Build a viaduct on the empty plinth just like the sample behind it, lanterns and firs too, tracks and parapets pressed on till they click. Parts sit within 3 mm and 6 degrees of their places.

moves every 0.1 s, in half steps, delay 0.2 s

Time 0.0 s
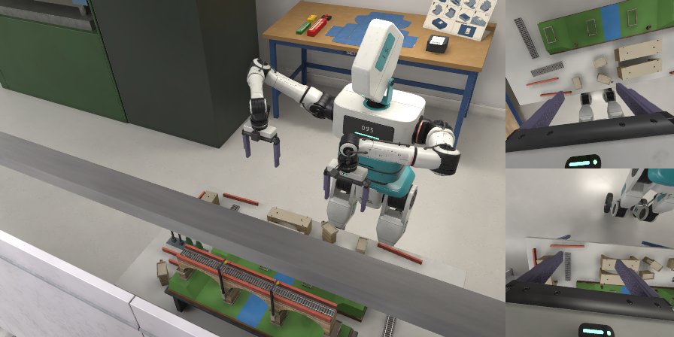C541 R488802609500600500585500447128e489737684 L562799538500600500415500553128e635742524

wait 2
R496498501500504500500
R488496504497510500500
R481496505497518500500
R473494508496524498500e504504512
R466494511496530498500e505506519
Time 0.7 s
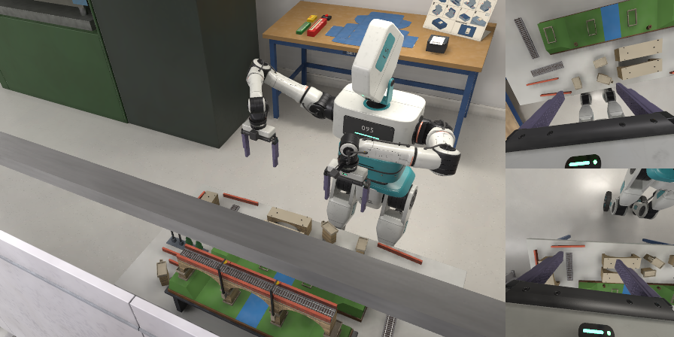C541 R486801609500600499582499442128e489738685 L562799538500600500415500553128e635742524

R461492515495536496500e504512522
R456494518494542495500e503520523
R450496520494548495500e504522525
R447496523492552493500e504522525
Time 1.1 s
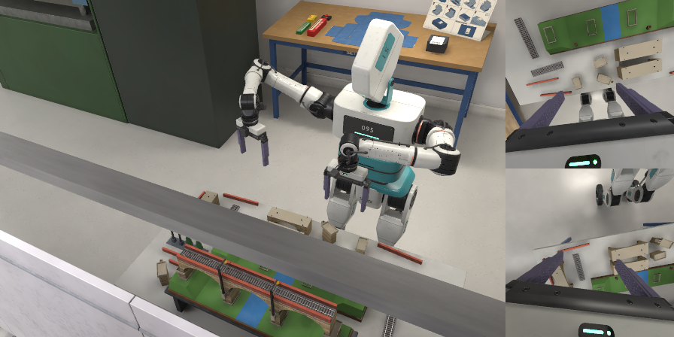C541 R479800611501600495568496427128e489740689 L562799538500600500415500553128e635742524

R448500527493556490500e504526525
R446506531493560488500e501530522
R444510532494562485500
R446516531495562484500
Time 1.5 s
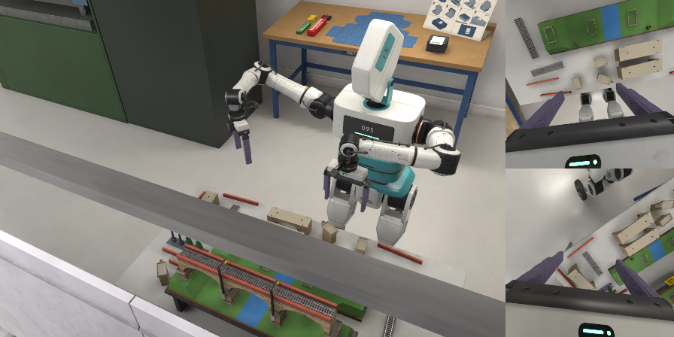C541 R467799618505599487528486405128e490746694 L562800538500600500415500553128e635742524

R450522530497564480500e496536508
R453528528497564477500e495542506
R458534524499564476500e491546502
R462538519503564475500e492540496
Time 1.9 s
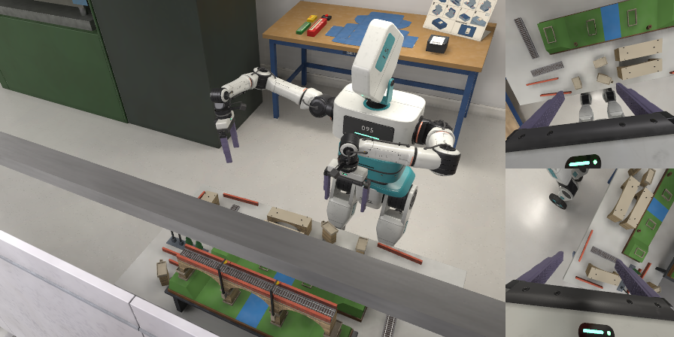C541 R456802624511597480484481403128e490754698 L562800538500600500415500553128e635742524

R467540513505562474500e486538488
R472542509507558472500e484540482
R474540502508556471500e485538476
R476540498512556473500e483536471
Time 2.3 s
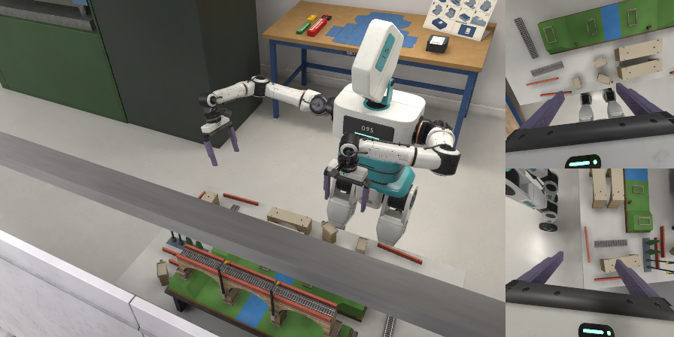C541 R447811628520594472433493427128e488764697 L562799538500600500415500553128e635742524

R477536493513554475500e485524466 Le498498501
R480530487516550475500e483514465
R479524486519552475500e481510459
R479518486520546480500e484504459
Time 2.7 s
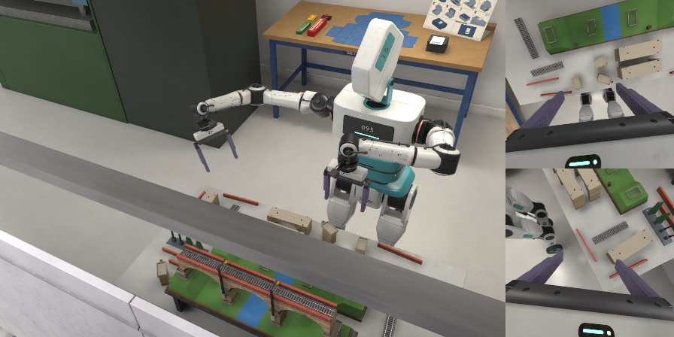C541 R442820627528591470410514459128e484771691 L562800538500600500415500553128e635742524

R480510487521542484500e487498462
R474504489521540491500e485494461
R462502493523538500500e488488461 Le500502500
R450500497524534509500e490482460 Le500500500
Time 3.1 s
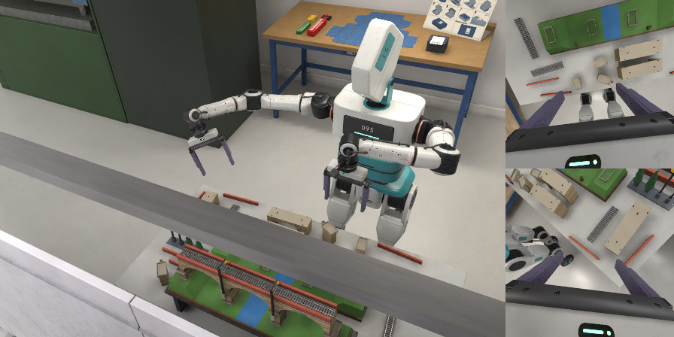C541 R437823624532591474405532497128e480772681 L562800538500600500415500553128e635742524

R444492502524530515500e491478459 Le500500500
R445484507522526516500e494476462
R447478510519524515500e497476467
R453476511518524517500e498476474
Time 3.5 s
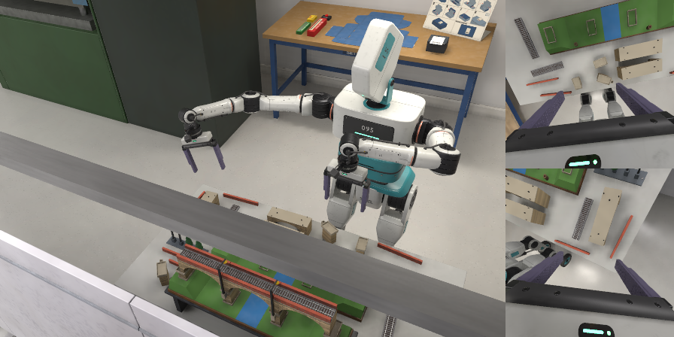C541 R427822624520597484407524526128e478769672 L562800538500600500415500553128e635742524

R458474511516522515500e500476477
R464472512514518515500
R470474513511516512500
R476478511507512510500
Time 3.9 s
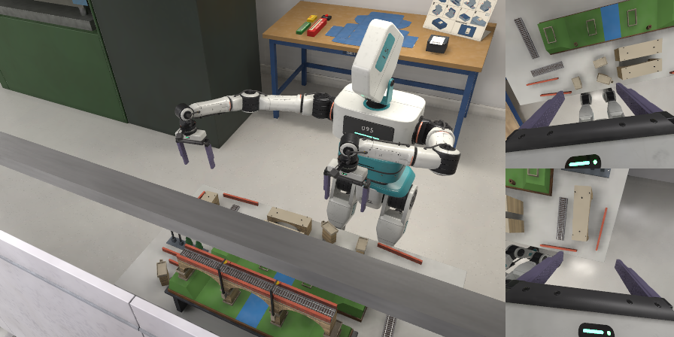C541 R417816627508600494411510544128e477763665 L562799538500600500415500553128e635742524

R483482508506508508500
R489488506505506506500
hold
hold
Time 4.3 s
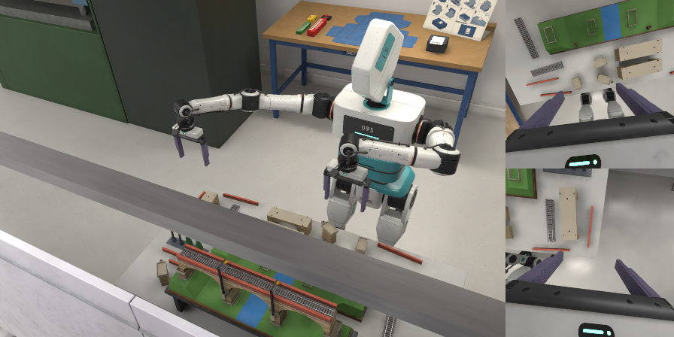C541 R412812629501600500415501552128e477760662 L562799538500600500415500553128e635742524

hold
B500500498
B500500492
B500500483
B500500474
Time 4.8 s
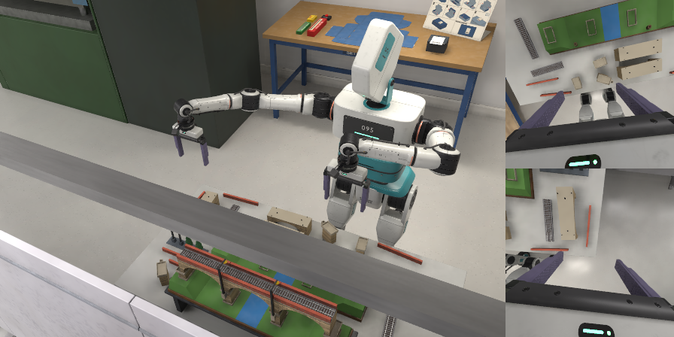C541 R412811630500600500415500553128e477760663 L562799538500600500415500553128e635742524

R500500503 L498500501 B500500466
R500500503 L498500501 B500500459
R500500503 B500500452
B500500446
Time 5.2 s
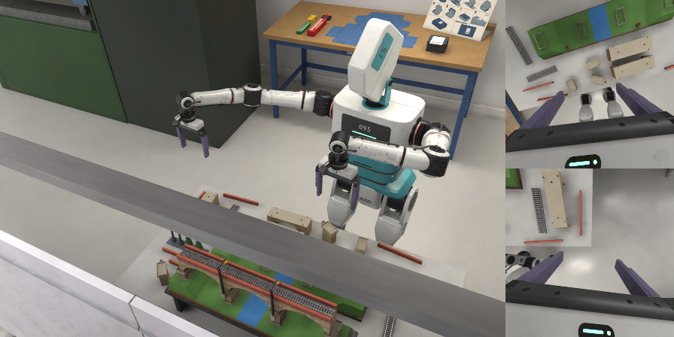C541 R412811648500600500420500561128e480760673 L553799543500600500420500560128e627742523

B500500440
R501500502 B500500434
L498500501 B500500429
B500500426
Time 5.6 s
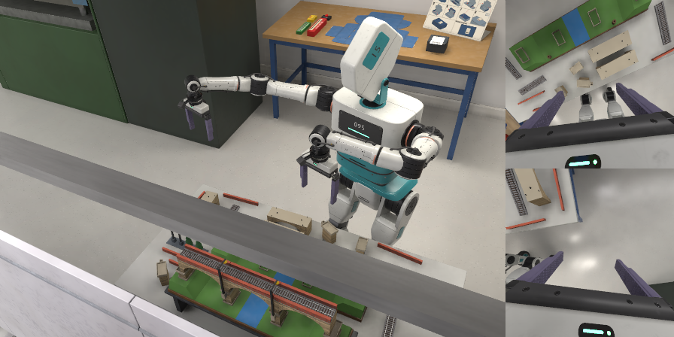C541 R417811683500600500432500573128e487760694 L538800555500600500432500573128e608742522

B500500423
B500500420
R501500502 B500500419
B500500419
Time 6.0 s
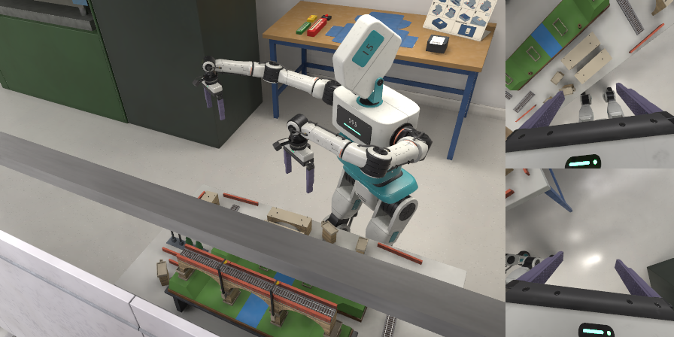C541 R433811727500600500451500587128e504760721 L521800574500600500451500587128e582742526

B500500420
R500500500 B500500421
B500500424
B500500427
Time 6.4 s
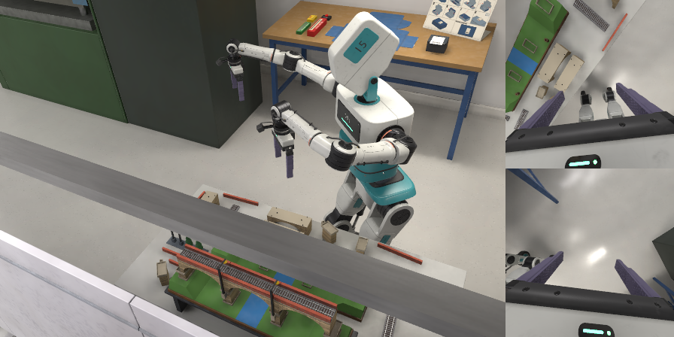C541 R461811768500600500474500597128e529760745 L508800599500600500474500597128e555742537

B500500430
B500500435
R499500498 B500500441
B500500447
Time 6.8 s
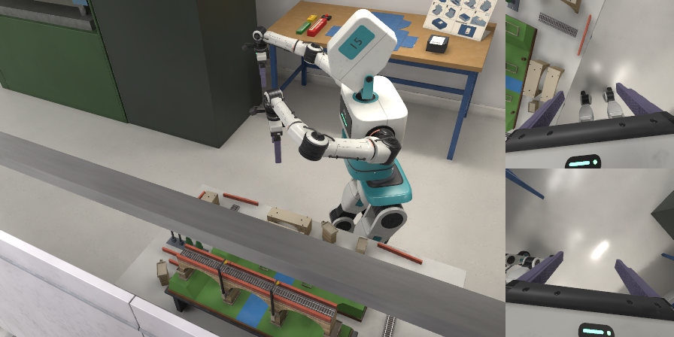C541 R494811798500600500496500600128e555760761 L503800623500600500496500600128e534742552

B500500454
B500500461
R499500498 L500500497 B500500468
B500500476
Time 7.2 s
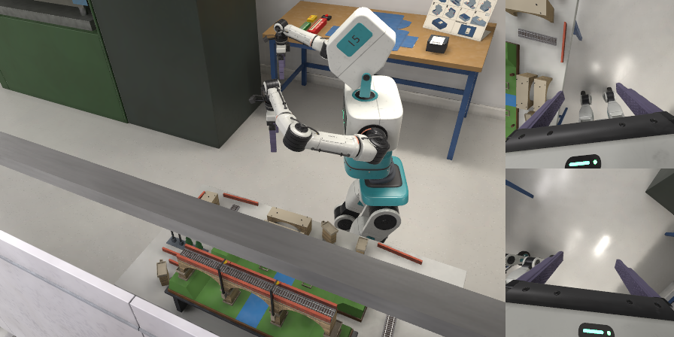C541 R521812815500600500512500599128e577760769 L502799640500600500511500599128e521742566

R497500500 B500500485
R496500498 B500500494
L499500498 B504500499
B513500500
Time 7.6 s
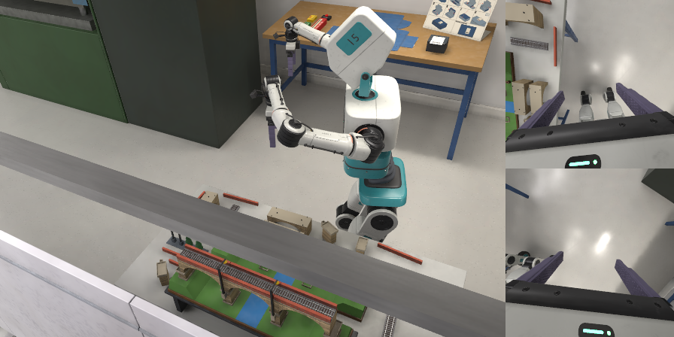C541 R532812820500600500518500598128e587760771 L502799647500600500518500598128e516742573

B524500500
B535500500
B545500500
B552500500
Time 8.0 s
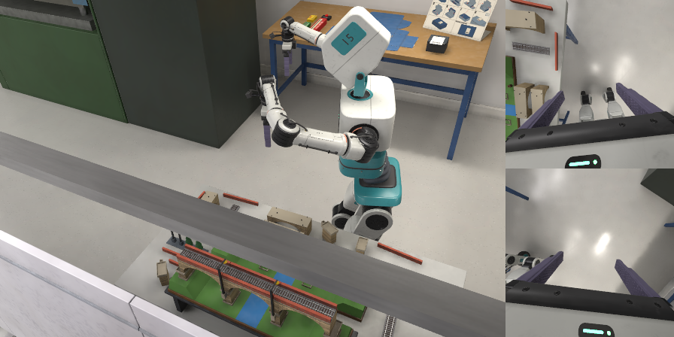C541 R527811821500600500518500598128e582760772 L497799647500600500518500598128e511742574

B558500500
B562500500
B564500500
B565500500
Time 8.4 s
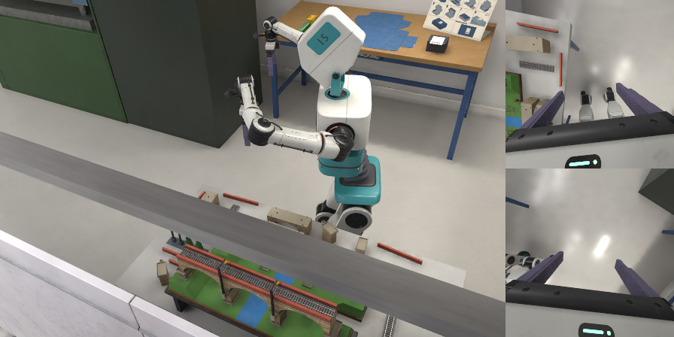C541 R501811825500600500518500598128e560760776 L472799652500600500518500598128e489742578

B564500500
B561500500
B556500500
B549500500
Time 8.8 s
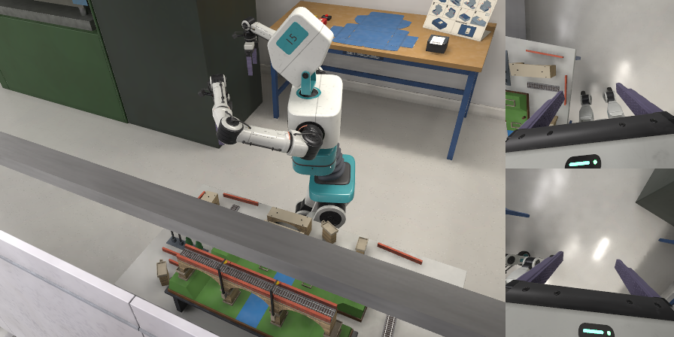C541 R473812831500600500518500598128e531760781 L443800657500600500518500598128e461742583

B541500500
B531500499
B521500499
R503498500 B511500500
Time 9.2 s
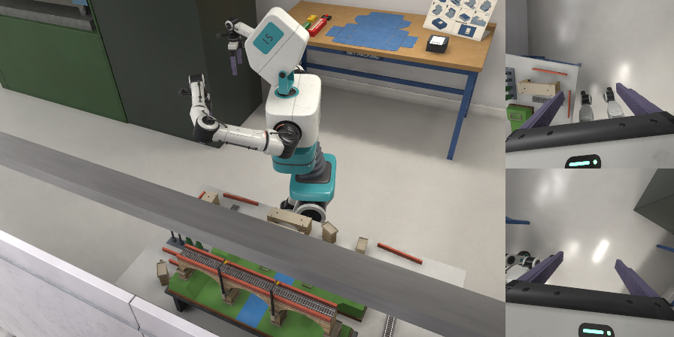C541 R454812834500600500518500598128e509760785 L425800660500600500518500598128e439742587

B503500502
B499500506
B499500511
B500500517
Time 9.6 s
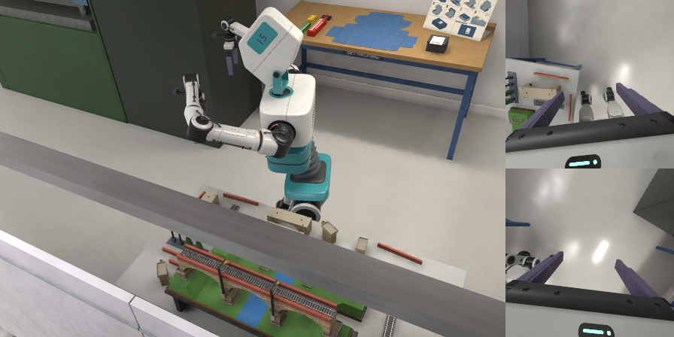C541 R448812835500600500518500598128e503760786 L419800661500600500518500598128e433742588

B501500522
R499500498 B501500528
R499498498 B501500533
L500500497 B500500538
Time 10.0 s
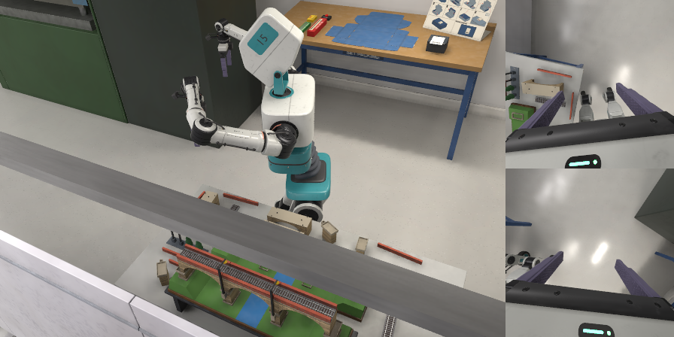C541 R440812831500600500513500599128e497760785 L419799656500600500513500599128e437742584

R497500500 B500500542
B500500547
B500500552
B500500557
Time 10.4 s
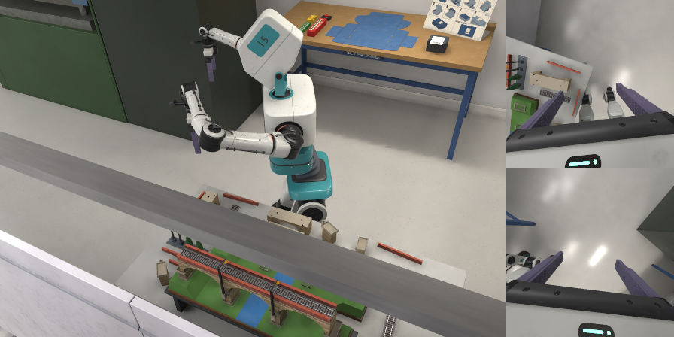C541 R416811817500600500500500600128e482760780 L419799641500600500500500600128e445742573

B500500560
B500500564
R499500498 B500500568
B500500571
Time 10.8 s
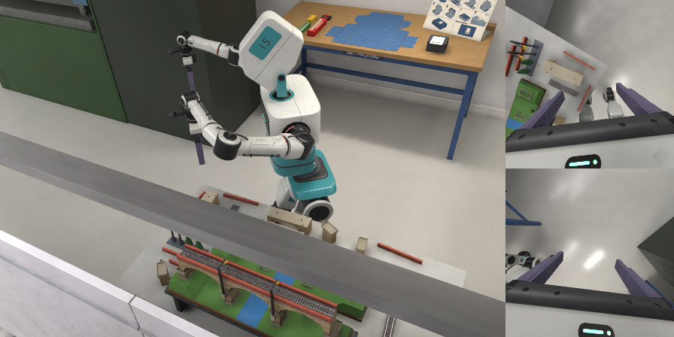C541 R389812795500600500482500598128e460760770 L423799622500600500482500598128e459742560

B500500573
B500500576
B500500579
L502500499 B500500581
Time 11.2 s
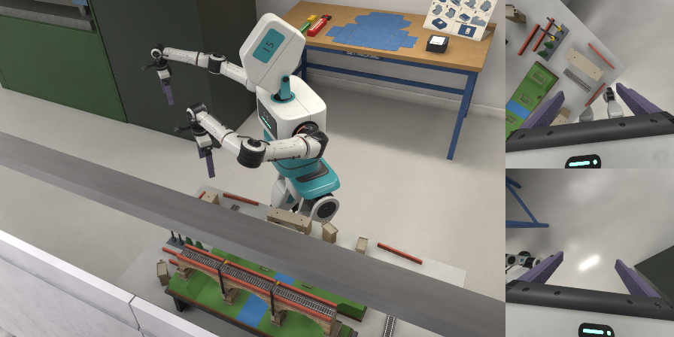C541 R360812760500600500461500592128e436760752 L432799599500600500461500592128e481742547

B500500582
B500500583
B500500584
B500500584
